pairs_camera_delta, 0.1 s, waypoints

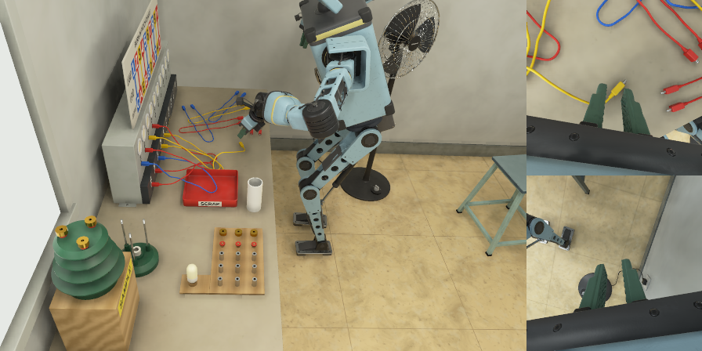R 215 -698 2446, -27 81 52, -49 -58 65, 22. L -81 -168 1823, -45 47 76, 56 -51 65, 22. Base. Camera 1117, 6 -77 -64

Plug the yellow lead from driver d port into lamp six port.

R: position x=+0 y=+0 z=+0 | L: position x=-3 y=+4 z=+13 rotation rx=-0.9 ry=+16.0 rz=+12.9 | base forward=+0 left=+0 turn_left=+0.0
